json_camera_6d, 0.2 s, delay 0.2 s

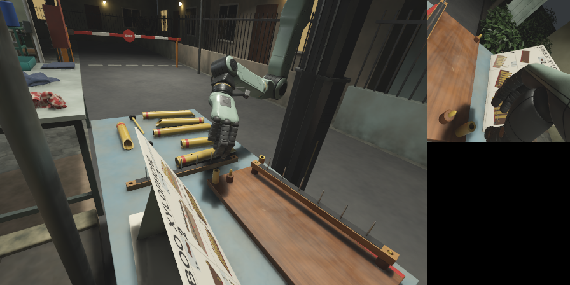R 16 18 626, -26 92 30, 19 35 -92, 36, tips 20 29 149, 31 84 150, 8 84 150, -13 49 80. Base. Camera 463, 9 -88 -48
{"arm": {"position": [0.016, 0.018, 0.626], "rotation": [0.946, 0.185, 0.267, 0.189, 0.353, -0.916], "gripper": 0.036, "thumb": [0.020, 0.029, 0.149], "index": [0.031, 0.084, 0.150], "middle": [0.008, 0.084, 0.150], "ring": [-0.013, 0.049, 0.080]}, "base": [0.000, 0.000, 0.000]}

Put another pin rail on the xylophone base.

{"arm": {"position": [-0.049, 0.015, 0.698], "rotation": [0.820, 0.093, 0.564, 0.458, 0.485, -0.745], "gripper": 0.037, "thumb": [0.020, 0.028, 0.149], "index": [0.031, 0.084, 0.150], "middle": [0.008, 0.084, 0.150], "ring": [-0.013, 0.049, 0.079]}, "base": [0.000, 0.000, 0.000]}
